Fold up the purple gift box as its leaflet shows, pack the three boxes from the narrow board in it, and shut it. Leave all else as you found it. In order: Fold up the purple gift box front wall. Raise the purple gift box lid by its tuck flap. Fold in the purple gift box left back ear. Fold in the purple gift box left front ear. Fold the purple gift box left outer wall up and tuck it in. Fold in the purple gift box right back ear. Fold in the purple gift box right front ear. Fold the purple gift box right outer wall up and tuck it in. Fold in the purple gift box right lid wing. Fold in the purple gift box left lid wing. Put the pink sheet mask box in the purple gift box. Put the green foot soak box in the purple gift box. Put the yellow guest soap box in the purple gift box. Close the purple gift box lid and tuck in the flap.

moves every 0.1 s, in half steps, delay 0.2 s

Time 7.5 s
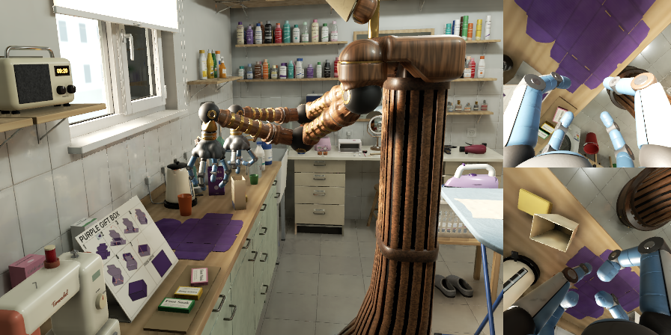C514 R478636780500600500482500402014t500500679i534500632m500534632r466500632e568574832 L449622684492600505527498596089t500554679i554500679m500446679r446500679e549587708

L453474503506516515500e468504480
L449470502506516515500e466506478
L450468500506518517500e462508476
L448466500508520517500e463508474
L447466502508522519500e461508469
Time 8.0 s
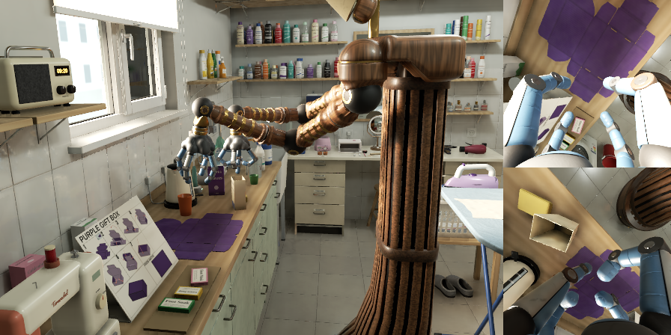C514 R478636780500600500482500402014t500500679i534500632m500534632r466500632e569574832 L435615685481597512542497591089t500554679i554500679m500446679r446500679e541588703

L445464502506522519500e461508468
L445464502506524521500e460510465
L447464502504526521500e458510461
L449464502504528521500e458510459
L451464503504530521500e459510457
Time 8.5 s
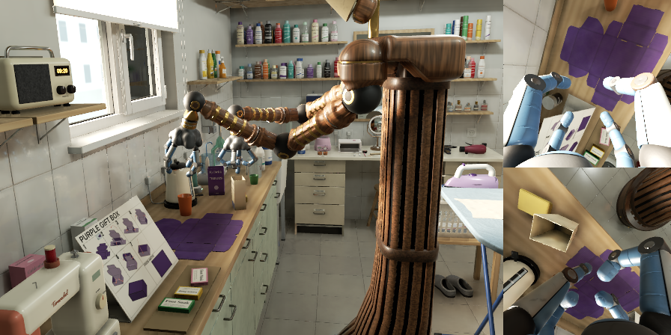C514 R478636780500600500482500402014t500500679i534500632m500534632r466500632e569574832 L420605687469593522561502579089t500554679i554500679m500446679r446500679e530591694

L455466503504530521500e459512453
L459470504502532520500e459512449
L461474504502534518500e462512447
L466478502502534518500e462512445
L470484503502534518500e464514444
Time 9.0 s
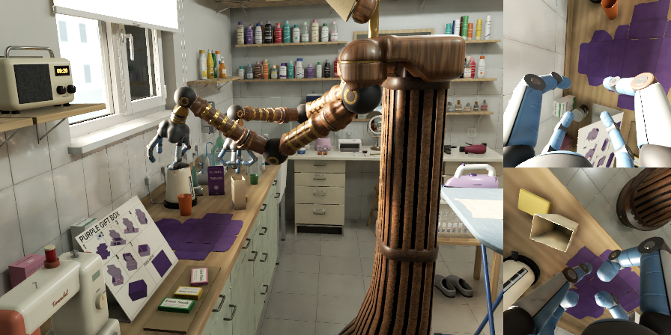C514 R478636780500600500482500402014t500500679i534500632m500534632r466500632e569574832 L407597690462586533580514558089t500554679i554500679m500446679r446500679e519594682

L473488503500536516500e466514442
L480494502500536516500e467514438
L486500500500536514500e473516437
L490508497501538512500e475516435
L494514497503538512500e475514435
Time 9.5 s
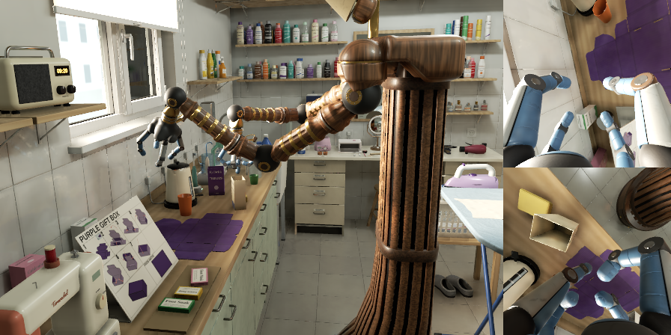C514 R478636780500600500482500402014t500500679i534500632m500534632r466500632e569574832 L400594692463582544592527528089t500554679i554500679m500446679r446500679e511598666

L498520496503538510500e479516433
L505524494503538508500e481514434
L509528491503536506500e483512432
L513530493503536506500e485510432
L519526496503536506500e485506434
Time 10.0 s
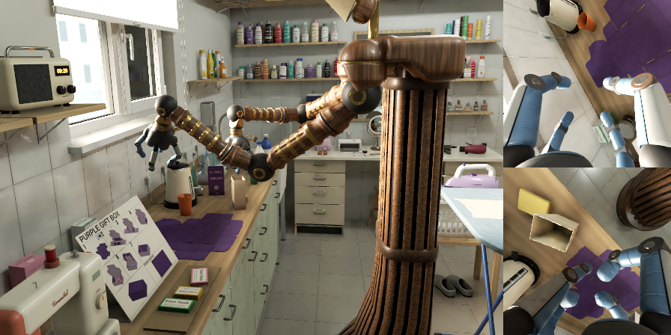C514 R478636780500600500482500402014t500500679i534500632m500534632r466500632e569574832 L400600692474579555594535495089t500554679i554500679m500446679r446500679e506602649

L522522500504536504500e485502438
L521514506504536504500e482494444
L521504514502532504500e479486451
L520492520499528506500e476478459
L519484526495526506500e476472467
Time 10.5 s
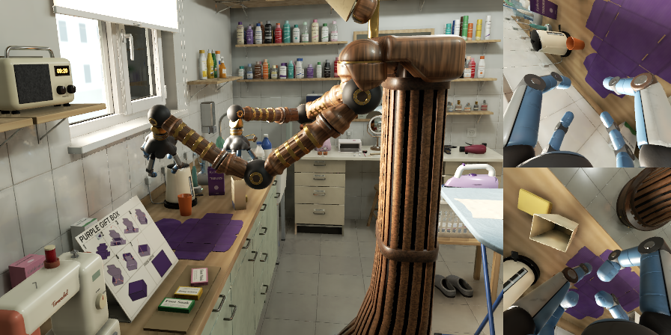C514 R478636780500600500482500402014t500500679i534500632m500534632r466500632e569574832 L405606694489578562586539466089t500554679i554500679m500446679r446500679e502603633

L519480528493522505500e471466473
L517482528491520505500e471462475
L517486524489518505500e472462477
L518492520489516505500e474462479
L518498516488516503500e476462479
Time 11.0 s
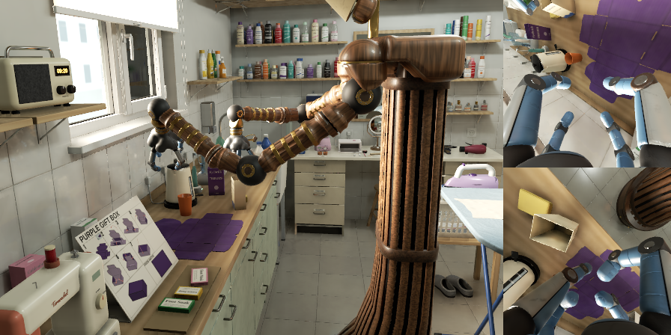C514 R478636780500600500482500402014t500500679i534500632m500534632r466500632e569574832 L410602702497582557574540446089t500554679i554500679m500446679r446500679e496596625

L517504508488514503500e474462477
L518508502488514501500e478466477
L518514498488512499500e480466480
L517518492486512498500e482464478
L515522488486510498500e484466480
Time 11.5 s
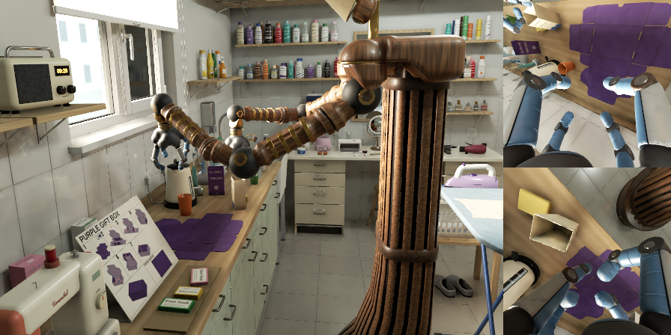C514 R478636780500600500482500402014t500500679i534500632m500534632r466500632e569574832 L414605704502589546566533432089t500554679i554500679m500446679r446500679e491588618

L514524483486508498500e486470480
L512526479488508497500e486472482
L513526477488508497500e488472483
L513528473486506496500e490472483
L511528471486504496500e490472485
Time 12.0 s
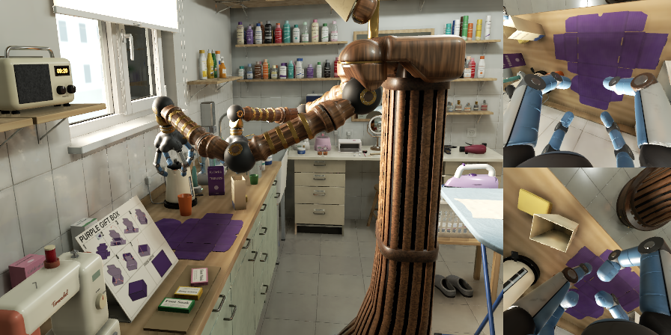C514 R478636780500600500482500402014t500500679i534500632m500534632r466500632e569574832 L418613699507594532560522423089t500554679i554500679m500446679r446500679e488581611

L510528469489504495500e492476485
L510526469491504495500e491478489
L508524469490502497500e493480489
L508522469490502497500e493480491
L510522469491502495500e493480493
